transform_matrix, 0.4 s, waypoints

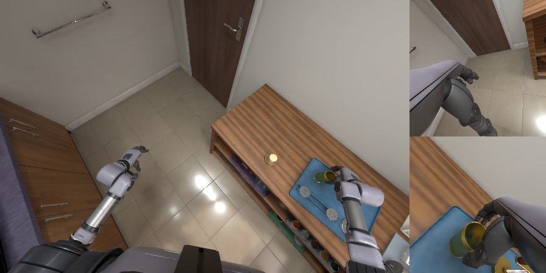R 396 -680 91, 0 0 -100, 87 -50 0, 70, tips 15 4 124, 24 89 125, 5 89 125, -11 40 66, -27 37 59. L 315 383 117, 0 0 -100, -100 0 0, 96, tips 15 12 123, 26 -105 124, 5 -106 125, -16 -106 122, -40 -102 103. Base. Camera 215 9 888, 36 6 -93, 16 -99 0
right matrix: 0.501 0.866 -0.003 0.396 0.866 -0.501 0.002 -0.680 0.000 -0.004 -1.000 0.091; gripper: 0.070; thumb: 0.015 0.004 0.124; index: 0.024 0.089 0.125; middle: 0.005 0.089 0.125; ring: -0.011 0.040 0.066; little: -0.027 0.037 0.059
left matrix: 0.000 -1.000 0.001 0.315 -1.000 0.000 0.000 0.383 0.000 -0.001 -1.000 0.117; gripper: 0.096; thumb: 0.015 0.012 0.123; index: 0.026 -0.105 0.124; middle: 0.005 -0.106 0.125; ring: -0.016 -0.106 0.122; little: -0.040 -0.102 0.103
base: 0.000 0.000 0.000

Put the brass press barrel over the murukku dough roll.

right matrix: 0.493 0.870 -0.003 0.396 0.870 -0.493 0.002 -0.680 0.000 -0.004 -1.000 0.091; gripper: 0.053; thumb: 0.015 0.012 0.124; index: 0.023 0.079 0.125; middle: 0.005 0.080 0.125; ring: -0.012 0.040 0.065
